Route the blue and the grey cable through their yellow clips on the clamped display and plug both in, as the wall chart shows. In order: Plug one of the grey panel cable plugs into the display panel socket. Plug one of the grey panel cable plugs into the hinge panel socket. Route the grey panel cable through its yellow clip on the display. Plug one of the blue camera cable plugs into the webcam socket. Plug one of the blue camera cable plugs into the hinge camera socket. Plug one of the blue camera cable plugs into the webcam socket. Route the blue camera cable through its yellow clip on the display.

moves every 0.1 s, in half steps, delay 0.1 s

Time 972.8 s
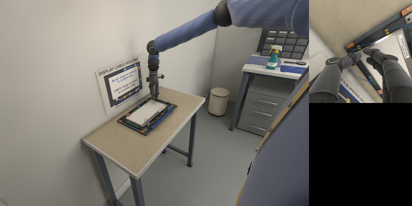C532 R493651516489599504532508406008t500492674i515516678m485528678e593518472

R507506516487490529500
R506508511492492527500
R504506506497492525500
R504506501502494522500
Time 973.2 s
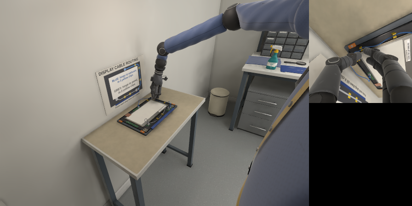C532 R494653519473596497537507407008t500492674i515516678m485528678e602522473

R505508498505498519500
R503508497509500516500
R503506497508500512500
R501504496
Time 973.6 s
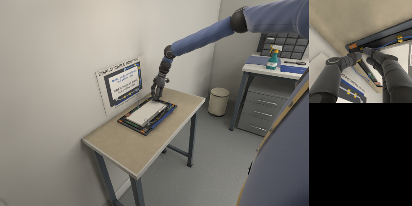C532 R494655519462593500537515409008t500492674i515516678m485528678e613525474

hold
hold
Ri500501500
hold
R498500499495500496500i500502501
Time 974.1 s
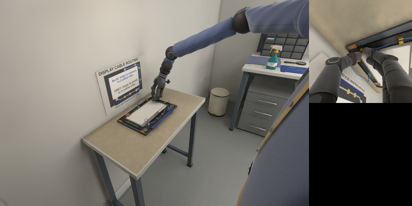C532 R494656519461592501537517409008t500492675i515516678m485528678e615526474

R497500501492498488500i500501501
R496502500489498485500i500502502
R496502500489498485500i500503502
R499502497494500489500
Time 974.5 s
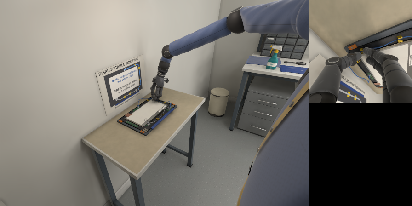C532 R494656519467594495539508408008t500492675i515516678m485528678e608526474

R501502496498500495500
hold
Ri500505502
R501502496499500497500
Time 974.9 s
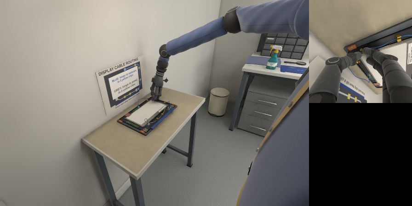C532 R494656520470595493539505408008t500492675i515516678m485528678e603525473

R501502498495500492500i500506502
R498504499491498486500i500507502
R496506499488498482500
R496504499488498482500i500506501
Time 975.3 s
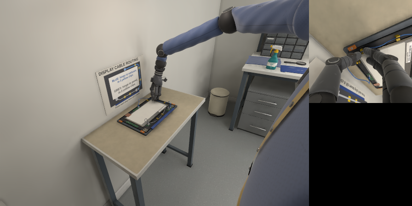C532 R493657520476596488540498408008t500492675i515516678m485528678e597525472

R499502497492500488500
Ri500506502
Ri500501501
Ri500500501
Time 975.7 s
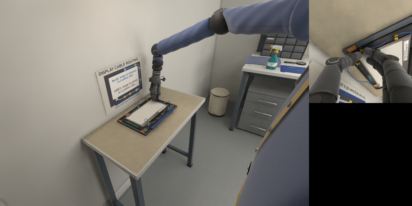C532 R493657520483597483540491409009t500492675i515517677m485528678e586525470

R501500496499500497500
R501502496495500492500
R499504497491500486500
R498506499489500483500
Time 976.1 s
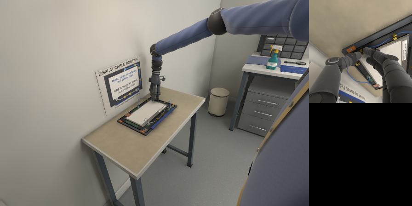C532 R493657520486597480539487409008t500492675i515516677m485528678e582526469

R499506497489500483500
R500504496
R502502494498500495500
hold
